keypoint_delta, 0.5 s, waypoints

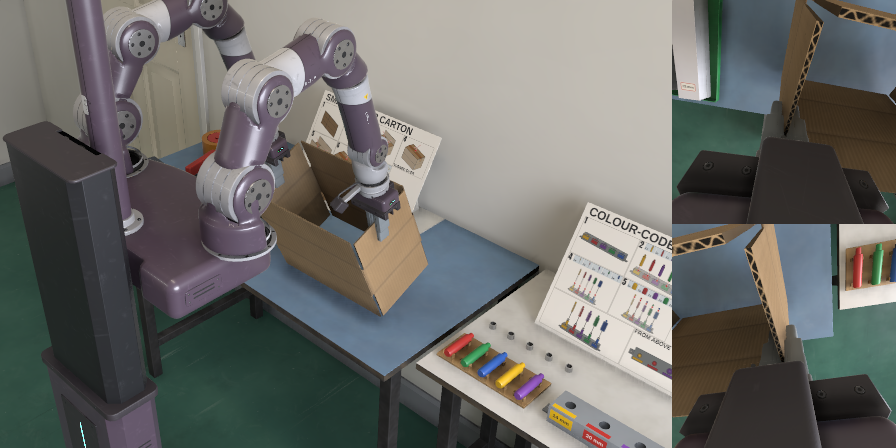R 98 1000 1529, 14 98 16, 72 1 -69, 7. L -137 1002 1754, 16 98 14, 71 -2 -70, 7. Base. Camera 2014, 0 54 84, 100 0 0

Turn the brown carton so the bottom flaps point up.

R544504546450504435445504443 L546504546440504449444503440 B500500500
